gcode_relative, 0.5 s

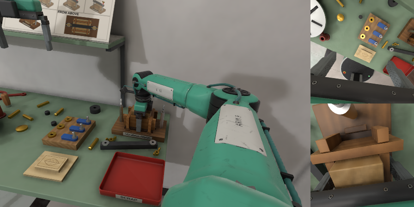R 722 -321 46, 0 -1 -100, 95 -30 0, 99. L 684 46 374, 0 0 -100, 0 -100 0, 110. Camera 119 -240 503, 84 -19 -50, -17 -98 10

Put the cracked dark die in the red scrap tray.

T1 G91 G1 X-0.1 Y0.1 Z17.1 A0.0 B0.0 C0.0 S89.5
T2 G91 G1 X0.0 Y0.2 Z0.0
